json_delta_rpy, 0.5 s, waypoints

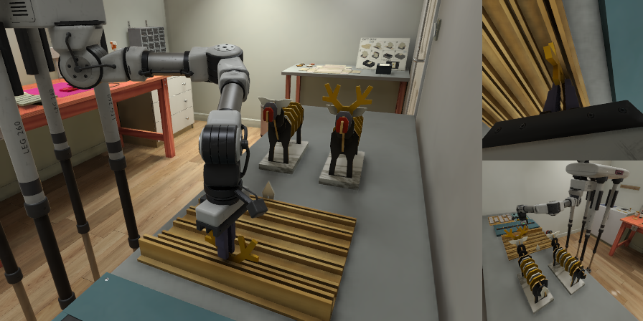R 718 -184 69, 0 0 -100, -15 -99 0, 10. Base. Camera 955 -640 493, -37 83 -41, 92 40 -2

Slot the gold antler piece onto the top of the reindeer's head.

{"arm": {"position": {"x": 0.2, "y": 0.2, "z": 14.1}, "rotation": {"roll": -0.1, "pitch": 0.4, "yaw": 0.0}, "grip": 0.00}, "base": {"forward": 0.2, "left": 0.1, "turn_left": 0.0}}
